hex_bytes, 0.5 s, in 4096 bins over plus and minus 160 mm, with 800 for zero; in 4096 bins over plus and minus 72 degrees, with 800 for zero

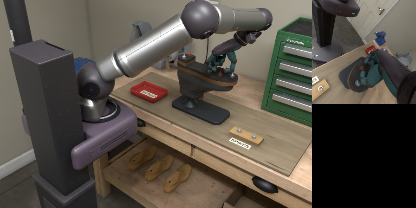R 249 499 1067, 0 100 -1, -97 0 24, 15, tips 17 26 106, 18 68 108, 6 44 70, -10 41 61, -22 39 56. Base. Camera 727, 1 51 86, 100 -1 0

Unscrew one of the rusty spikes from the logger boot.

8077E37FB7FF801DE8DA28008008008008008008007F98108037FF81F802803832800800800
